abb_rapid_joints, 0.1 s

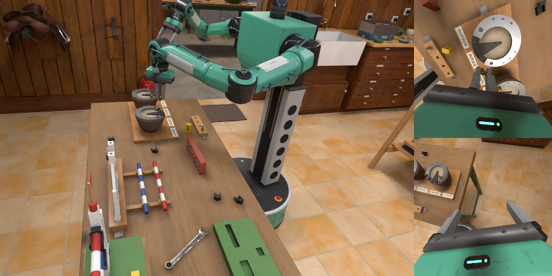R joints -1 71 27 135 -103 90 25, 456 -414 266, 56 12 -82, 20 -98 0, 110. L joints 81 17 -78 82 80 -99 -67, 640 27 156, 0 0 -100, 76 -65 0, 12. Torso joints 658. Base. Camera 1030 1105 698, -43 -72 -55, -88 46 9
T_ROB_R: MoveAbsJ [-1.3,71.2,26.7,135.2,-102.7,89.5,25.3], vmax, fine, tool0;
T_ROB_R: g_MoveTo 110.0;
T_ROB_L: MoveAbsJ [81.4,16.8,-77.6,82.0,80.2,-98.6,-66.8], vmax, fine, tool0;
T_ROB_L: g_MoveTo 12.1;
Set_torso [657.9];
Set_base [0.0,0.0,0.0];

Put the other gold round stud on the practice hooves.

T_ROB_R: MoveAbsJ [-1.3,71.3,26.7,135.3,-102.6,89.6,25.4], vmax, fine, tool0;
T_ROB_L: MoveAbsJ [81.2,14.6,-78.5,77.0,79.0,-96.7,-69.4], vmax, fine, tool0;
T_ROB_L: g_MoveTo 0.1;
Set_base [0.0,0.1,0.0];
